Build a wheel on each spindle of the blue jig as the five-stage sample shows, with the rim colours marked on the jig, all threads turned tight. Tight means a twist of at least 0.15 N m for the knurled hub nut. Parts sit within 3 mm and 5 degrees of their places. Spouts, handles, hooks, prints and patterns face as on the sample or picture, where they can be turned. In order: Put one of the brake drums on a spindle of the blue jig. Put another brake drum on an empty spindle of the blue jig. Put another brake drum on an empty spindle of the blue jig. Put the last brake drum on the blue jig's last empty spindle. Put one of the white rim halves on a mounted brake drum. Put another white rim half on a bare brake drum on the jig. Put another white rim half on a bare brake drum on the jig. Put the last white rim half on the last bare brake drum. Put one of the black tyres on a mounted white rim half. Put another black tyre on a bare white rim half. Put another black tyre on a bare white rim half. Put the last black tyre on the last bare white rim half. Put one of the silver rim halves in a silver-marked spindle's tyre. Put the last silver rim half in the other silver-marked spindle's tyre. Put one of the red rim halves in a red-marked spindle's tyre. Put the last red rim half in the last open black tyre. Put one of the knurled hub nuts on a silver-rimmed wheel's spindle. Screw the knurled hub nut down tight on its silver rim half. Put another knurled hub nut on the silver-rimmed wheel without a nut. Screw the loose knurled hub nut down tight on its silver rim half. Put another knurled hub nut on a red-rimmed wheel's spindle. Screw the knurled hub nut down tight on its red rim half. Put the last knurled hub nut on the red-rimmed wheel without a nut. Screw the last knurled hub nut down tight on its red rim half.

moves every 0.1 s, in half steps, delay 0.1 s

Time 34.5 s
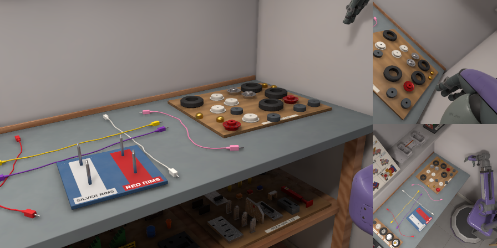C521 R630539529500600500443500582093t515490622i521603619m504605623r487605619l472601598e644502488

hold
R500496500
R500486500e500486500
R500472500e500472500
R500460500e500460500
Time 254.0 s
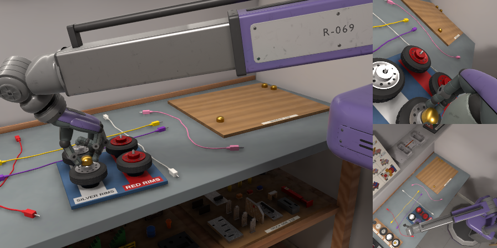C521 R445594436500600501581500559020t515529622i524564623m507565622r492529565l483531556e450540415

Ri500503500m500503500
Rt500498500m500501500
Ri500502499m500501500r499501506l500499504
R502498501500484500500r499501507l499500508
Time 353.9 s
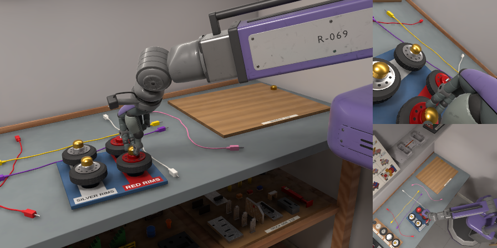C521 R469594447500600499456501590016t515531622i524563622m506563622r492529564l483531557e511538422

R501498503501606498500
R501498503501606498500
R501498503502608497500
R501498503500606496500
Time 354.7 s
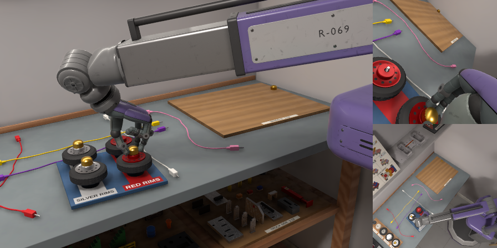C521 R469594447499600500582501557018t515530622i524563623m506564622r492529564l483531557e475539424

R502498501t500500499i500501500m500501500r500500499
Rt501500500i500501500m500501500r500500499
Rt501497500i500503500m500503500
hold
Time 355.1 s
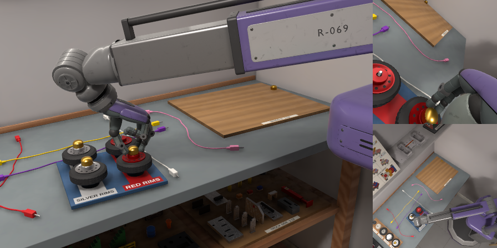C521 R469594448500600500587500550022t514528622i524565623m506565622r492529565l483531557e471540426

Ri500501500
R502498501500492500500i500501500m500502500r500501506l500499505
R502498501500472500500i500502500l500499507
R502498501499448502500l500500506
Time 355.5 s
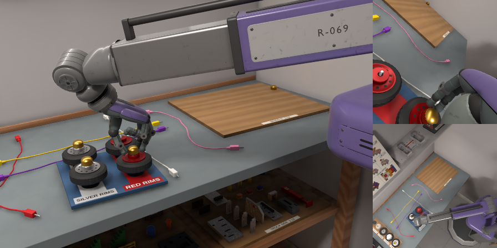C521 R469594448500600500584500554027t515526622i524567623m506568622r492529568l483531560e472540426

R503498499499422502500m500501500r499500503
R503498499502404501500i500501500r499501503l500500505
R503498499502396501500r499501503l500500505
R502498501502394501500r500501503
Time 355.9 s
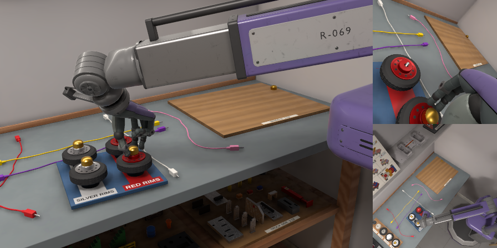C521 R469594448500600500541500591028t515526622i524569623m506569622r492530573l482530566e483539419

R502498501499394502500r500501503
R503498499499392502500r500501503l500501502
R503498499501394503500
R503498499501396503500l500501502
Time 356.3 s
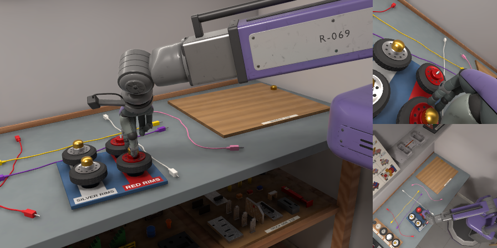C521 R469594447501600499466501594028t515526622i524569623m506569622r492531578l482531569e503539418

R503498499499398502500l500501502
R502498501498400503500
R502498504498402503500
R502496504498402503500
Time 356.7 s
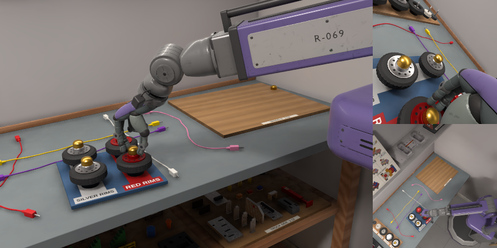C521 R469595447501600500412501547028t515526622i524569623m506569622r491532578l482532570e517538428

R502496501498400503500
R500498500498396503500
R500498500499394502500
R502498501497392501500
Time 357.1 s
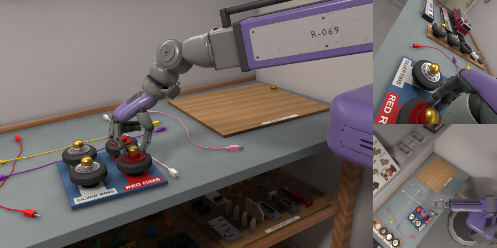C521 R469595447501600501403501478028t515526622i524569623m506569622r491532578l482532570e518538444

R502496501497392501500
R502496501497394501500
R502496501497394501500
R502498501497394498500
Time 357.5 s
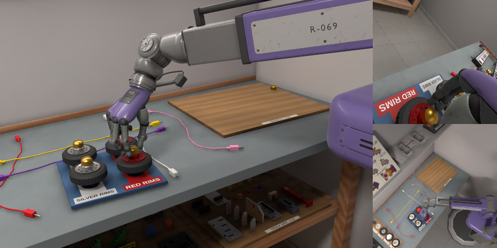C521 R469594447499600501445501416028t515526622i524569623m506569622r491532578l482532570e505539459

R502498501497394498500
R502498501499396497500t500501500
R502496501499410497500t500505500i499497500m500496500
R502496501499432497500
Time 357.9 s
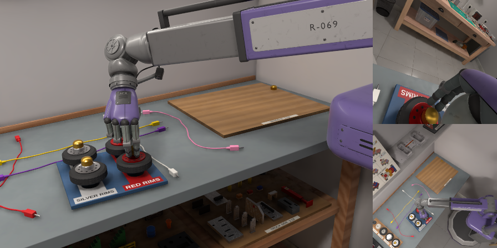C521 R469595447499600501516501401028t515526622i524569623m506569622r491532578l482532570e486540464

R502496501498460499500t500504500i500497500m500496500
R503498499498486499500t500504500i500497500m500496500
R503498499500518500500t500499500i500497500
R501498498500544500500i500497500m500501500
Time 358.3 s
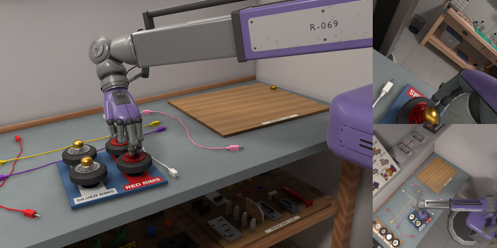C521 R469594448500600500539500408020t515530622i524565623m506565623r491532578l482532570e478540462

R503498499500572500500t500507498i500499500m500498499r500499499l501500500
R502498501500594500500t501515495i499496499m500494498r500499496l501500497
R503498499500604500500t503521493i499492498m499491497l502499496
R503498499500606500500t503519493r500499496l502499496
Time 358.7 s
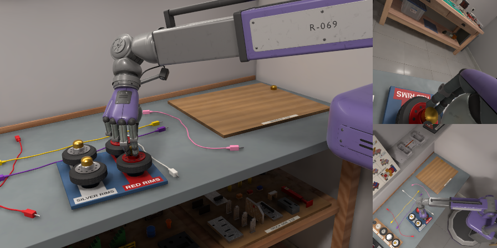C521 R469595448500600500484500401017t514531621i524564623m506563622r492531577l482532568e489540464

R501496498499606502500t503519493i499491498m500492497r500499496l502499496
R501496498499606502500r500499496l501499496
R501498498501606503500i498492498m500493497r500499496l501499496
R503498499502608501500r500499496l501500496
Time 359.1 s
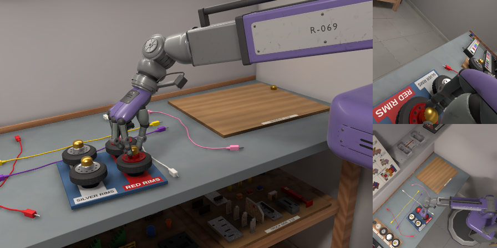C521 R469595448501600499421500439016t515531622i524562623m507562622r492530572l484530563e508539458

R501498498502608501500r500499496
R500498500502604501500r500499496l500500498
R501498498502602501500r500499496l500500498
R500498500502600501500
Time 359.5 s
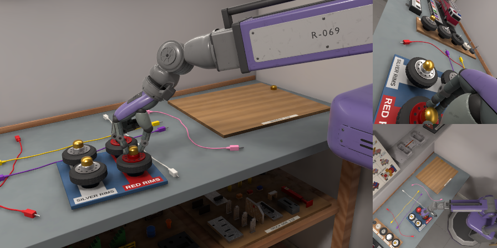C521 R469595448501600499401501511016t515531622i523563623m506562622r492529568l484530559e519538442

R500498500503598502500r500500496l500501499
R500498500504600500500
R500498500503602499500
R499498502503606499500
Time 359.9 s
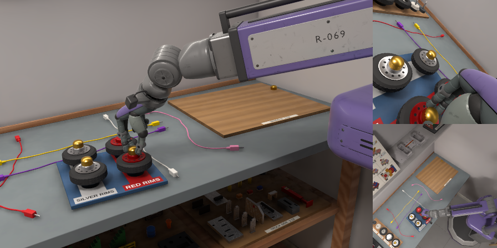C521 R469595447500600499431501573016t514531622i523563623m506562622r492528565l483531557e516538426

R501498503503606499500
R501498503503606499500
R501498503501606498500
R501496503501606498500
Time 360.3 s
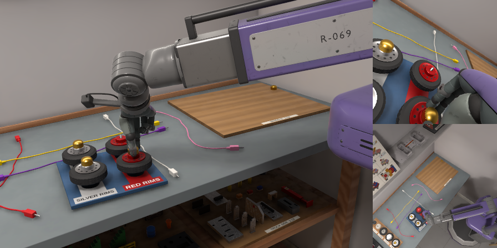C521 R469595447499600500500500600016t514531622i523563623m506562622r492528565l483531557e500539417

R501498503501606498500
R501498503499606497500
R501496503499596497500t502509497i500496499m500497499
R501496503499576497500t500499500i500501500m500501500r500500501
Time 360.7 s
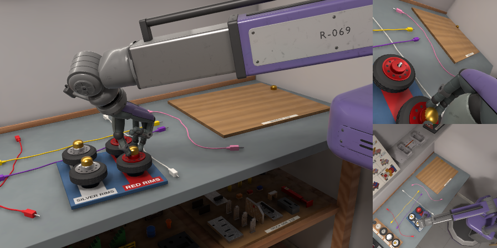C521 R469595447499600500569501573016t514531622i523563623m506562622r492528565l483531557e480540420

R502496501499548497500r500500501
Rr500500499
R502498501498506499500t501500500i500501500m500501500r500500499
Rt501499500i500502500m500502500
